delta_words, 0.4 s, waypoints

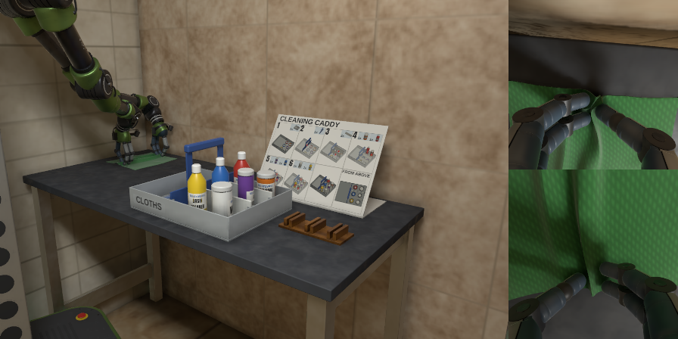R -575 471 1848, 1 100 -1, 78 -1 -62, 16, tips 0 -17 145, 12 16 146, -12 16 146. L -447 474 2008, -1 100 1, 78 2 -62, 5, tips 0 11 144, 12 -12 145, -12 -9 145. Base. Camera 489, 0 26 96, 100 0 0

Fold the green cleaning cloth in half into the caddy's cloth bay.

R away 1 close 1t500501500i500500500m500500500 L right 0 tipaway 0 open 5t500503501i500498501m500498500 B500500500
